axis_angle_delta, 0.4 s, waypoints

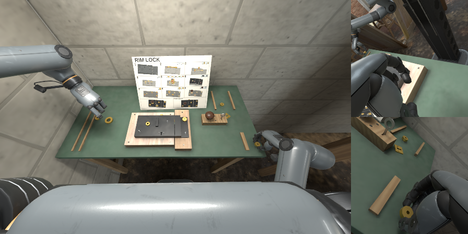R 326 -425 880, 2 -1 -100, 100 2 2, 17, tips 17 29 123, 25 63 124, 6 60 125, -13 42 57. L 439 353 1008, 0 0 -100, 56 83 0, 20, tips 17 -21 107, 26 -72 109, 6 -43 74, -13 -40 66. Base. Camera 121 -1 1453, 55 -1 -84, -1 -100 0

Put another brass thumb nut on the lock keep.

right position: 2.4 2.1 5.7; rotation: -0.06 0.00 -1.00 0.7; gripper: 0.2; thumb: 0.1 1.3 -0.4; index: 0.0 -0.5 -0.1; middle: 0.0 -0.6 -0.2; ring: 0.0 0.0 0.0
left position: 0.0 0.0 0.0; gripper: 2.1; thumb: 0.0 0.0 0.0; index: 0.0 0.0 0.0; middle: 0.0 0.0 0.0; ring: 0.0 0.0 0.0
base: 0.0 0.0 0.0
